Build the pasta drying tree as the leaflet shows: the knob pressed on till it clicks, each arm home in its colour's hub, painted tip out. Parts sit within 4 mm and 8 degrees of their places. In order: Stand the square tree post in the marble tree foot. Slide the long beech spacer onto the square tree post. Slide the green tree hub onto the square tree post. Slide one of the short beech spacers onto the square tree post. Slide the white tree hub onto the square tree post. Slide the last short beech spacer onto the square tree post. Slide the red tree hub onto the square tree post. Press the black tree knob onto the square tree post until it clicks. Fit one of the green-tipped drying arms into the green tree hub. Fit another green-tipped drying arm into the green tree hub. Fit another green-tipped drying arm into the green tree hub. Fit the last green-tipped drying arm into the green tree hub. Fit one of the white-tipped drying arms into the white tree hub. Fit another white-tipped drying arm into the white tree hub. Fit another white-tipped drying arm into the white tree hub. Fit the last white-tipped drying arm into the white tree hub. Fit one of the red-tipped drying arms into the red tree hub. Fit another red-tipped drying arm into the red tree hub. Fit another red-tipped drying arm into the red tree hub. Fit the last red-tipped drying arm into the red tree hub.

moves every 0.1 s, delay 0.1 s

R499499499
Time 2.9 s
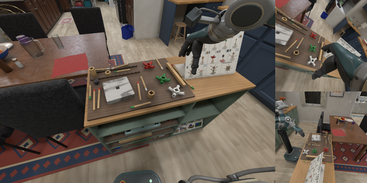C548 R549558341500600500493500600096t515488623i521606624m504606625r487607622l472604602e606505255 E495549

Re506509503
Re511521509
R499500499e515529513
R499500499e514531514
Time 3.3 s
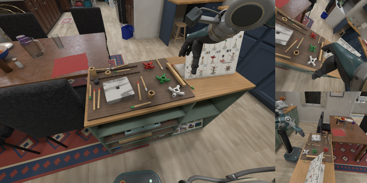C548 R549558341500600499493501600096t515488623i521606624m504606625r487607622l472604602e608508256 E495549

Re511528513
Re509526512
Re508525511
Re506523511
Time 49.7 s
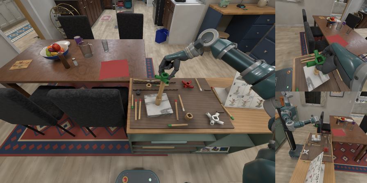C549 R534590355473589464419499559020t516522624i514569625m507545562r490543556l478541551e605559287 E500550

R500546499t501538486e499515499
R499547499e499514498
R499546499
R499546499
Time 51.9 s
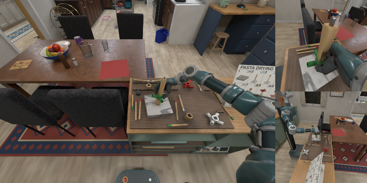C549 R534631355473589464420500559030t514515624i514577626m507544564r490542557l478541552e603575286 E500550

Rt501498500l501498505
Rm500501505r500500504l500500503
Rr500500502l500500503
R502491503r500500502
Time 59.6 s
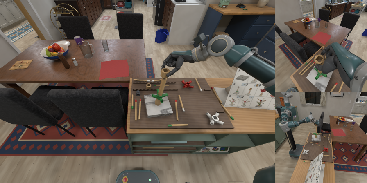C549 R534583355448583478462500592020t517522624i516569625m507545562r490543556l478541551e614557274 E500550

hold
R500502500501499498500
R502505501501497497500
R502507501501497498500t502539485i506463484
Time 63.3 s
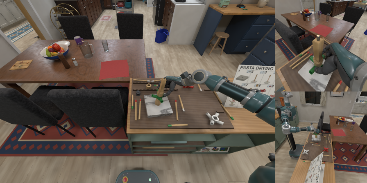C549 R537620356451584478459500591037t515511625i515582625m507544574r490539564l479539559e613569274 E500550

R539477506499479499500r500501501
R541491499499471500500r500501501
R537503491500466500500
R533511485500464500500e483504524
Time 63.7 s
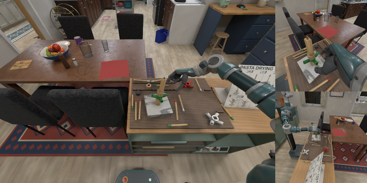C549 R553612357459584464434501575037t515511625i515582625m507544574r490540566l479539559e611568277 E500550

R530513483500464500500
R527513484499464499500
R525515484499463499500
R524514484499463499500
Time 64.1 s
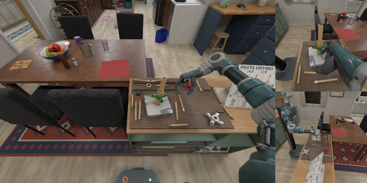C549 R566617350481584449406500535037t515511625i515582625m507544574r490540566l479539559e604570286 E500550

R523514484500463499500
R521512485500466498500
R519511486500469498500e480491520
R518510486500470498500e485480517
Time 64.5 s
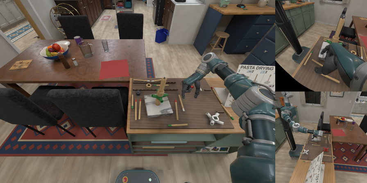C549 R576622345507584446401500488037t515511625i515582625m507544574r490540566l479539559e594571296 E500550

R520510485500468499500e486476517
R522511484500466499500e490483511
R524512483500464499500e496489505
R526513481500463499500
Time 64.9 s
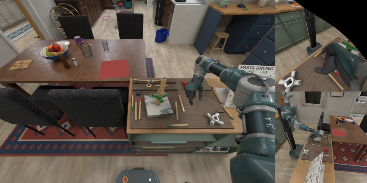C549 R586626340530583454416501446037t515511625i515582625m507544574r490540566l479539559e590563301 E500550

R527512481499463500500
R528513481499464500500
R529514481500464499500
R532515480500465499500e519493484
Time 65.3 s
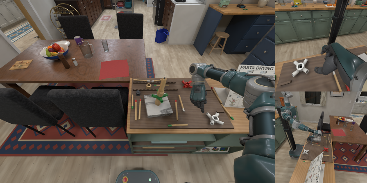C549 R598632333549583474453500412037t515511625i515582625m507544574r490540566l479539559e594560298 E500550

R534518479500467499500e520493481
R533522482499472500500
R527526488499481500500
R518523494500490500500
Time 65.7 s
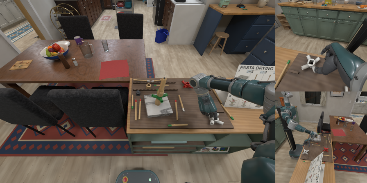C549 R612640327556583496494500400037t515511625i515582625m507544574r490540566l479539559e602558291 E500550

R508513498
hold
hold
hold
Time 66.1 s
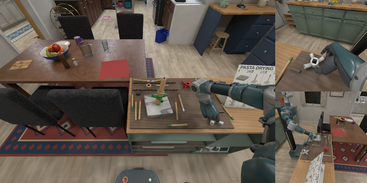C549 R616645327556583499499500400037t515511625i515582625m507544574r490540566l479539559e603560289 E500550

hold
hold
R510510499500500499500
R519520498
R518525497
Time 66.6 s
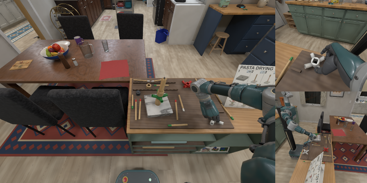C549 R618648327557582499499500400037t515511625i515582625m507544574r490540566l479539559e603561290 E500550

R509521499
R502513499
hold
hold
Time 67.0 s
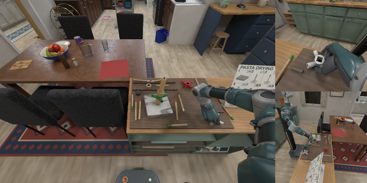C549 R622655326557582499499500400037t515511625i515582625m507544574r490540566l479539559e601566291 E500550

hold
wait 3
R500498499
hold
hold
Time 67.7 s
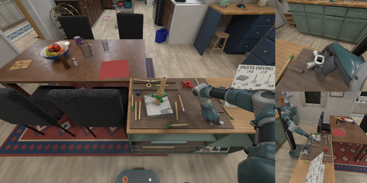C549 R622655326557582499499500400037t515511625i515582625m507544574r490540566l479539559e601566291 E500550

hold
Rt500502500i500497500
Rt500504500i500495500
Rt500504500
Rt500504500i500495500
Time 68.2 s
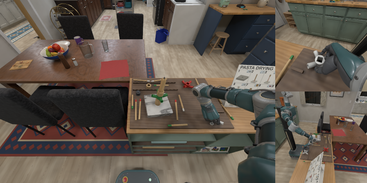C549 R622655326557582499499500400033t515513625i515579625m507544574r490540566l479539559e601566290 E500550

Rt500504500i500495500
Rt500504500i500495500
Rt500504500i500495500
Rt500504500i500495500
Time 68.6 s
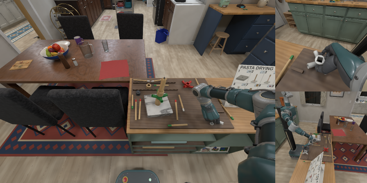C549 R622655326557582499499500400026t515518625i515573625m507544574r490540566l479539559e601566290 E500550

Rt500505500i500495500
Rt500501500i500499500
Rt501515496i502486496m500500498r500500499l500500499
Rt502530491i504472490m500500497r500500497l500500497
Rt504539485i506463484m500500497l501500497
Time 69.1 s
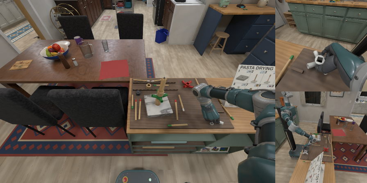C549 R622655326557582499499500400021t515521624i516570625m507544573r490540566l479539559e601566290 E500550

Rm500500497r500500497
Rt504538486i505463484m500500497r500500497l501501498
Ri507463484m500500497l501501498
Rt504538485m500500497r500500497l500500498
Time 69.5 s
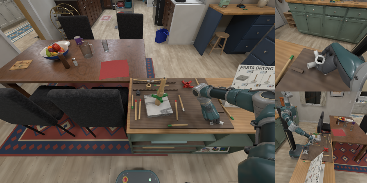C549 R622655326557582499499500400020t515522624i516570625m507544569r490540562l479540555e601566290 E500550

Rm500500497r500500497l500500498
R498492499
R498479499m500500497r500501497l500501498
R491466499500505500500e505482498
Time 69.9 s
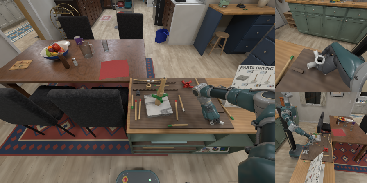C549 R622653326557582499499500400020t515522624i515570625m507544566r490540559l479540553e601566290 E500550

R480457498500515500500
R469455497500524500500m500501498r499501499l500501499
R463459497500530500500
R462464496499532500500
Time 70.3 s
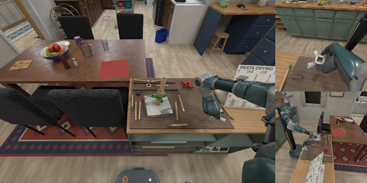C549 R614637325555582487477500403020t515522624i515570625m507545563r490541557l478541551e604559289 E500550

R463468496499533500500r500502499
R464470496500534500500e501495500
R466472496500535500500e503493498
R467473496500535500500
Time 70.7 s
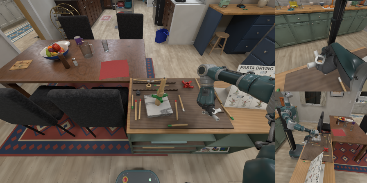C549 R599625323544582464436500423020t515522624i515570625m507545563r490543556l478542551e604556289 E500550

R468474496500536500500
R469475497500536500500
R470475499500536500500
R470475501500535500500
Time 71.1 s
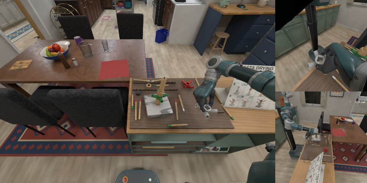C549 R586614322523582448408501461020t515522624i515570625m507545563r490543556l478542551e608554284 E500550

R470475503500536500500
R470476505500536501500
R471476508500536501500e513491474
R472477511500536500500e512490475
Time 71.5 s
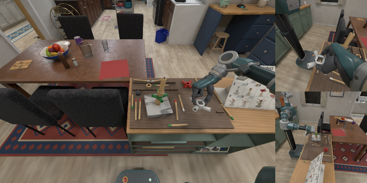C549 R573605324496582443400500508020t515522624i515570625m507545563r490543556l478542551e614552274 E500550

R472477514501536500500
R472478516501535500500
R473478519501535501500
R472479521500535501500
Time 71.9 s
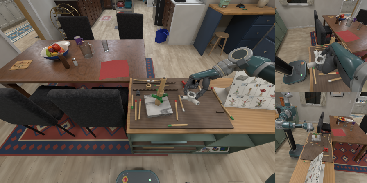C549 R562596330470583452416501554020t515522624i515570625m507545563r490543556l478542551e618549264 E500550

R472479523500535500500
R469478525501534500500
R468478526501533500500e499488499
R465477528500531500500e496484508
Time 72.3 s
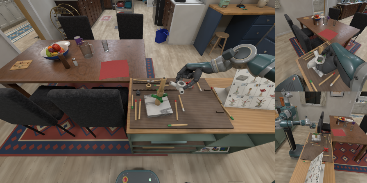C549 R550588341452583471449501586020t515522624i515570625m507545563r490543556l478542551e620548259 E500550

R463476529500529500500e492480517
R466484526500523500500
R474498519501516500500
R485508510500509500500
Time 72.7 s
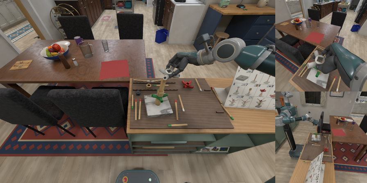C549 R537581353445583490483501599020t515522624i515570625m507545563r490543556l478542551e617541265 E500550

R493506503
R498502500
hold
hold
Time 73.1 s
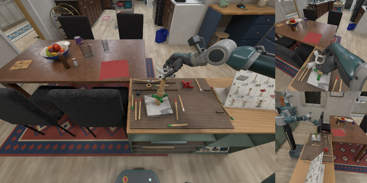C549 R534583355445583493488501599020t515522624i515570625m507545563r490543556l478542551e616539268 E500550

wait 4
R498500499
hold
hold
hold
R501501498501501499500
R502503498
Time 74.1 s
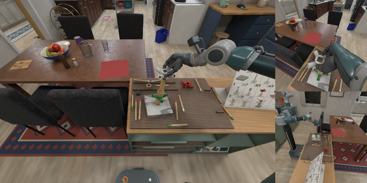C549 R534584355445583493488501599020t515522624i515570625m507545563r490543556l478542551e615539268 E500550

R502505498501501500500
R500508498
R499509498
R498509498
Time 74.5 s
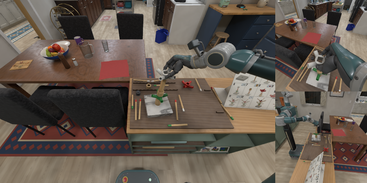C549 R535586355445583495490500599020t515522624i515570625m507545563r490543556l478542551e616540268 E500550

R498509499
R499511499t503538485
R499519499
R499528499e498505505
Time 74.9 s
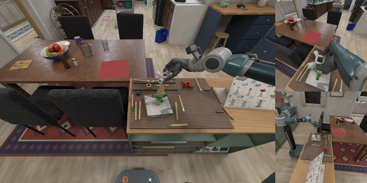C549 R535591355445583494489500599020t515522624i515570625m507545563r490543556l478542551e616541268 E500550

R498534499
R498534499
R499535498
R499533498
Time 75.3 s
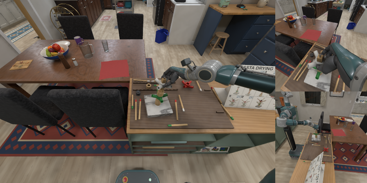C549 R535604355445583494489500599020t514522624i515570625m507545563r490543556l478542551e615544270 E500550

R499526498
R498518498
R498509499
hold
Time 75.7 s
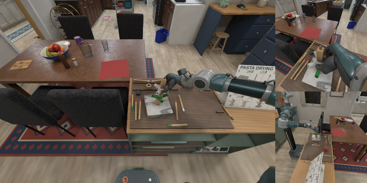C549 R535614355445583494489500599020t514522624i515570625m507545563r490543556l478542551e615547272 E500550

hold
Rt502529491i505471490
Rt501510498i502490498
Rt500499500i499500500
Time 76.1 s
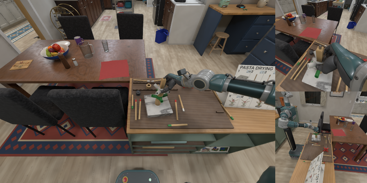C549 R535614355445583495489500599020t515522624i516570625m507545563r490543556l478542551e615547273 E500550

Ri498501500
Rt499499500i499502500
Rt500498500i500502500
Rt500494500i500505500m500499502r500499501l500499501
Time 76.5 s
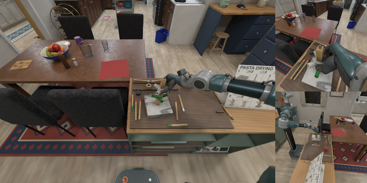C549 R535614355445583494489500599024t515520624i515573625m507545563r490543556l478542551e615547273 E500550

Rt500489500i500511500m500499505r500499502l500499504
Rt500492500i500509500m500498507r500498506l500499503
Rt500496500i500505500m500499507r500499504l501499506
Rm499500506r500497504
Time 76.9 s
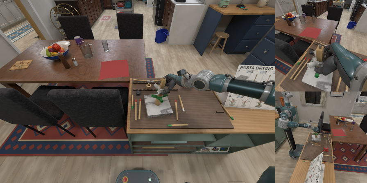C549 R535614355445583494489500599037t515511624i515582625m507543569r490541560l478540554e615547273 E500550

Rt500501500r500498503l501499504
R500497498500501500500m500500503r500499503l500500502
R508486499500502499500e504493491
R517473502500505499500m500500501r500500502l500500501
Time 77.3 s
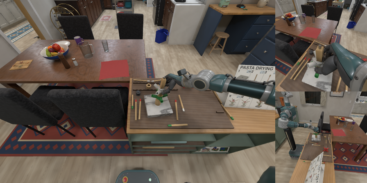C549 R535614355445583495490500600037t515511624i515583625m506543574r490539564l479539559e615547272 E500550

R525467514499513499500r500501502
R527470526498521499500
R518479539498526499500
R504488545498528498500
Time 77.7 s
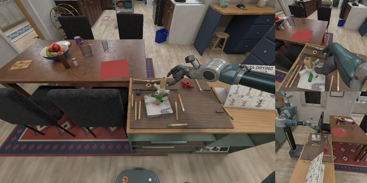C549 R546602363446584505511501599037t515511624i515582625m506543574r490540566l478539560e616543269 E500550

R492498547498530498500
R485504545498532498500e467492548
R479510541498533498500
R476514537499533498500
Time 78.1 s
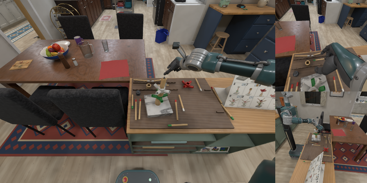C549 R544601382454585524551503586037t515511624i515583625m506543574r490540566l479539560e607540283 E500550

R473522531498533498500
R472529524498533498500
R471536515498533497500e437517544
R473541507498533497500e437524537
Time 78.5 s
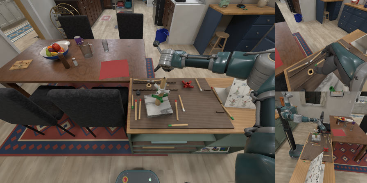C549 R535610394471587540583503555037t515511624i515582625m506543574r490540566l479539560e588542303 E500550

R475545500498532497500e437530530
R477549495498530498500
R478550492499528498500
R480549491499525498500e447549507
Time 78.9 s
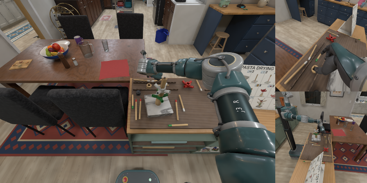C549 R527628395492589546599501515037t515511624i515582625m506543574r490540566l479539560e564553315 E500550

R485543490500518498500e461549500
R490534490500511498500e474540496
R496519493500505499500
hold
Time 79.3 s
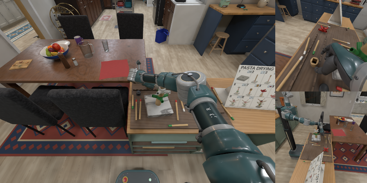C549 R522644392505589546600499492037t515511624i515582625m506543574r490540566l479539560e548571317 E500550

hold
hold
R501510509
R503521517
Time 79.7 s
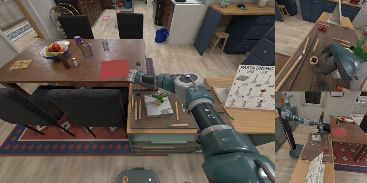C549 R522645392505589546600499492037t515511624i515582625m506543574r490540566l479539560e547573317 E500550

R502526515
R501521508
R500512502
hold
